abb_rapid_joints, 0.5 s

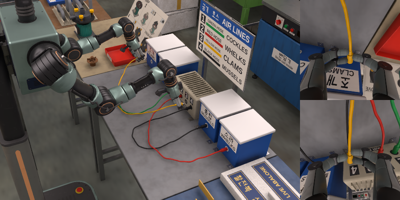R joints 31 -12 75 -12 -89 -77, 640 -150 90, 29 0 -96, 17 98 5, 7, tips 0 -13 130, 12 9 130, -12 12 131. L joints 29 11 77 10 -90 -81, 631 317 88, 28 1 -96, -19 98 -5, 7, tips 0 13 130, 12 -10 130, -12 -12 131. Torso joints 821. Base. Camera -55 -1334 1202, 33 71 -62, 91 -42 0
T_ROB_R: MoveAbsJ [31.1,-11.8,74.8,-11.7,-89.0,-76.5], vmax, fine, tool0;
T_ROB_R: g_MoveTo 6.7;
T_ROB_R: Set_thumb [0.0,-13.1,129.7];
T_ROB_R: Set_index [11.5,9.5,129.9];
T_ROB_R: Set_middle [-11.5,12.0,131.5];
T_ROB_L: MoveAbsJ [29.5,10.7,77.4,10.1,-90.3,-80.9], vmax, fine, tool0;
T_ROB_L: g_MoveTo 7.0;
T_ROB_L: Set_thumb [0.0,13.4,129.7];
T_ROB_L: Set_index [11.5,-9.6,130.4];
T_ROB_L: Set_middle [-11.5,-11.8,131.3];
Set_torso [820.6];
Set_base [0.0,0.0,0.0];

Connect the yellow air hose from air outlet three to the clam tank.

T_ROB_R: MoveAbsJ [36.8,-13.9,57.4,-9.7,-77.6,-84.2], vmax, fine, tool0;
T_ROB_R: g_MoveTo 0.0;
T_ROB_R: Set_thumb [0.0,2.9,118.6];
T_ROB_R: Set_index [11.5,-2.3,122.8];
T_ROB_R: Set_middle [-11.5,-3.9,122.4];
T_ROB_L: MoveAbsJ [35.8,9.5,60.2,12.3,-80.1,-96.2], vmax, fine, tool0;
T_ROB_L: g_MoveTo 0.0;
T_ROB_L: Set_thumb [0.0,-3.7,118.5];
T_ROB_L: Set_index [11.5,3.2,122.3];
T_ROB_L: Set_middle [-11.5,4.1,122.2];
Set_base [0.0,-0.1,0.0];
